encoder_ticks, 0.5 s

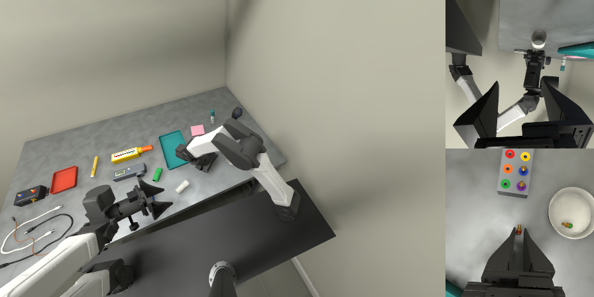R joints 41 44 92 49 120 -80, 433 -134 14, 27 -43 -86, -84 -54 1, 15. L joints 10 -25 167 -17 33 -19, 259 127 104, 28 -91 -31, 91 36 -20, 75. Camera 21 -24 695, 53 -19 -83, -34 -94 0
2519,2552,3099,2603,3414,1136,15,2161,1767,3951,1857,2419,1832,75

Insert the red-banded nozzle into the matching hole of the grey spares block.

2520,2550,3104,2593,3417,1135,10,2161,1767,3951,1857,2419,1832,75
